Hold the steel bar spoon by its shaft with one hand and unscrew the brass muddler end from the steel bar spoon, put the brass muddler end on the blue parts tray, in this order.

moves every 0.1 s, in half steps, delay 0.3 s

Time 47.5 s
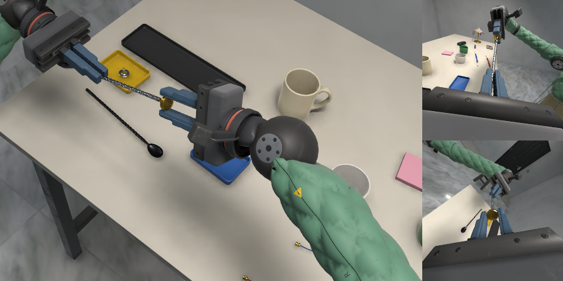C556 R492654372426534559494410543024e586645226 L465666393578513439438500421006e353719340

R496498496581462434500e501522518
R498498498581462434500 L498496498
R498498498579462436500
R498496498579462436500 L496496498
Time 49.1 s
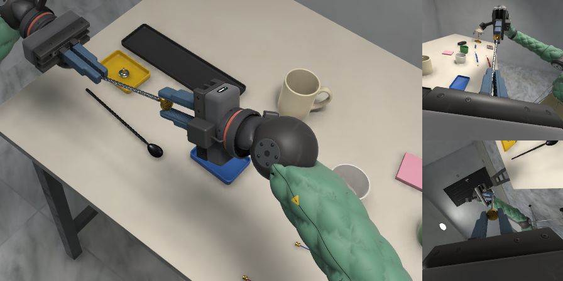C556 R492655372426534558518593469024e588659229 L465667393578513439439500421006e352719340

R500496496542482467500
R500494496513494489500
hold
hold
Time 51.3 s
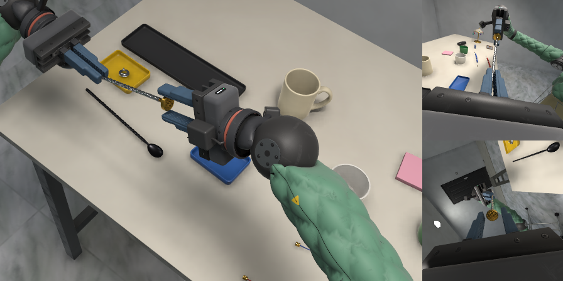C556 R492655372426534558510591459037e588659229 L465667393578513439438500421006e353719339

R496494496421538562500
R498496498419538564500e497490508
R498496498417538567500
R498498498417540565500
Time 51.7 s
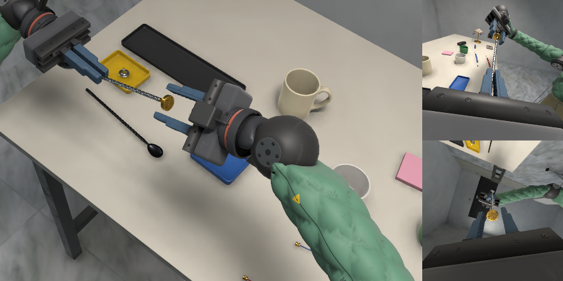C556 R492655372426535558464552423037e588657229 L465667393578513439438500421006e353719339

R498496496419540564500
R498496496419538564500e496486506
R498496496419538564500
R496496498419538562500
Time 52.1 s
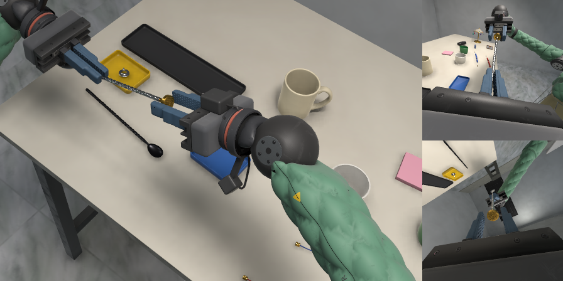C556 R492655372426534558433468433037e588654228 L465667393578513439438500421006e353719340

R496496496421536562500
R498496496421538564500e494480506
R500496496419538564500
R498496496419538562500
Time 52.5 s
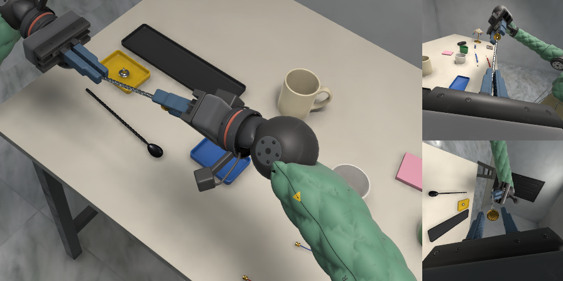C556 R492655372426534558451413490037e587650227 L465667393578513439438500421006e353719340

R496496498419538562500e490464507
R496496498419538564500
R498498496421538564500
R498496496421536562500
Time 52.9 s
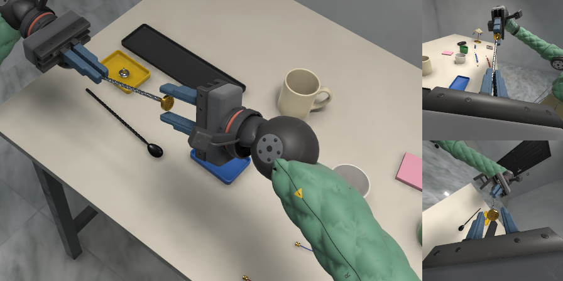C556 R492655372426534558502415552037e586645226 L465667393578513439438500421006e353719340

R498494496421536562500
R498494496421536562500e481448508
R498496496421536562500
R500498498441528545500
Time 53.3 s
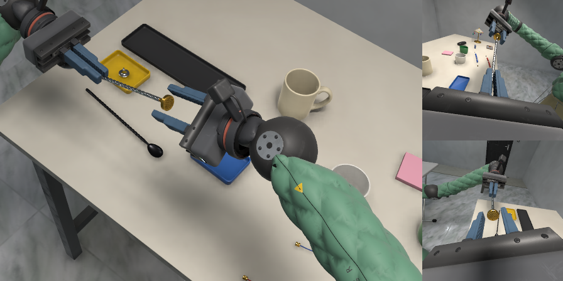C556 R492655372426534558551472581037e584636224 L465667393578513439438500421006e353719340

R498496498475512518500
hold
hold
hold
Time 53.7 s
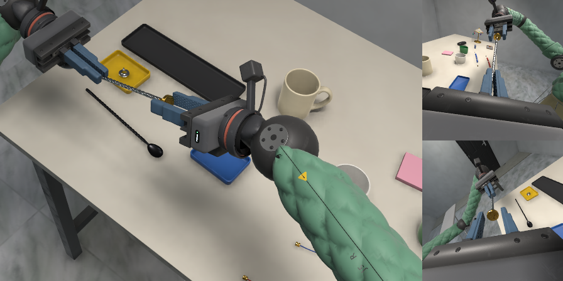C556 R492654372426534558567536565037e579623223 L465667393578513439438500421006e353719340

hold
R496496496500500500463
R498496496
hold
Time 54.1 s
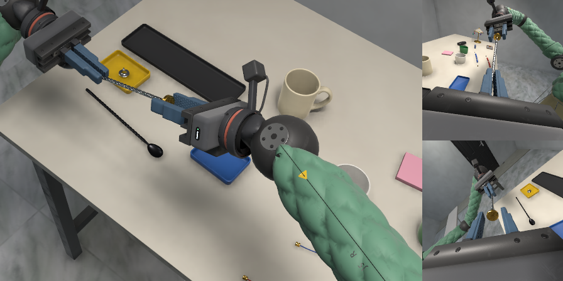C556 R492655372426534558568542561037e579623223 L466667393578513439438500421006e353719340

hold
R498496496511496491500
R498496496542480467500e517546517
R498496496568468447500
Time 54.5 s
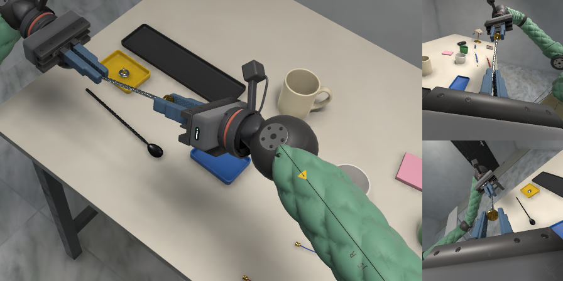C556 R492655372426534558568542561024e579623223 L465667393578513439438500421006e353719340

R500498498579462438500
R498496496579462438500
R496496496581462436500
R496496496581462436500
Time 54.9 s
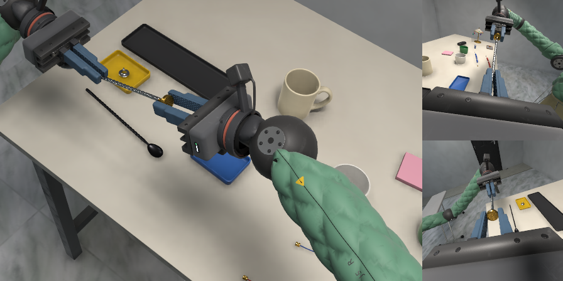C556 R492655372426534558562498579024e582630224 L465667393578512439438500421006e353719339

R498496496579462436500
R498496496579462436500e508542519
R498496496581462436500
R498498496581462436500 L498496498
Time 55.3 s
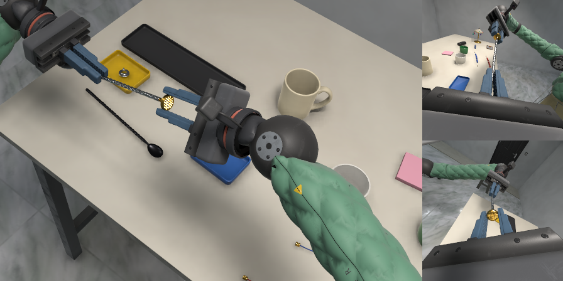C556 R492655372426534558521429568024e585641225 L465667393578512439439500421006e353719339

R498496496581462434500
R498496496581462434500
R498498496579462436500 L496496498
R498498496581462434500
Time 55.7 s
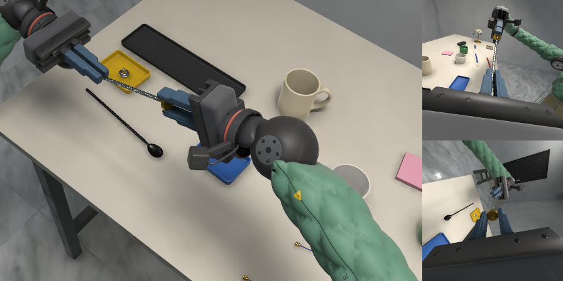C556 R492654372426534559467406512024e587649227 L465667393578512439438500421006e353719340

R498498496581462434500
R498496496579464436500e501518514 L496496500
R498496498581464436500
R500496498583462433500
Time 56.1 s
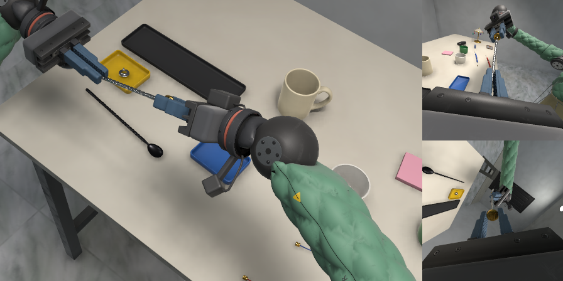C556 R492654372426534558434445449024e588653228 L465667393578513439438500421006e353719340

R500496496581462436500 L496496498
R498496496581462434500 L494496498
R498496496583462433500
R500496496579464436500
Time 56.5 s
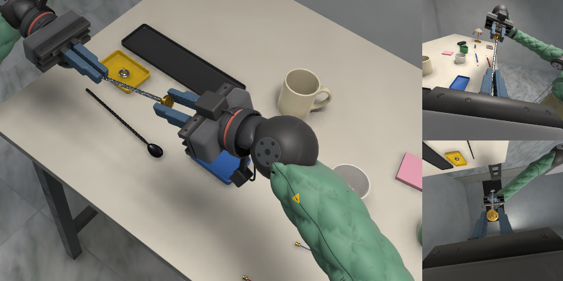C556 R492655372426534558444518419024e588656229 L465667393578513439438500421006e353719340

R500496496581462436500e499516514 L496496500
R500496496581462436500
R500496496579462436500 L494498500
R498494496581462434500
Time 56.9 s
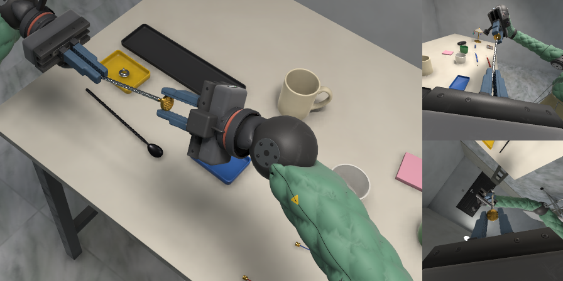C556 R492654372426534558491581442024e588658229 L465667393578513439438500421006e353719340

R498496496583462433500
R500496496572466442500
R500494496542480467500 L494496500
R500496496511494489500
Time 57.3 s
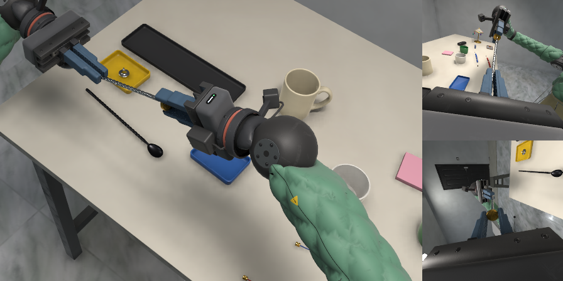C556 R492655372426534558537592493024e588660230 L465667393578512439439500421006e353719340

hold
hold
R498496498500500500500
hold
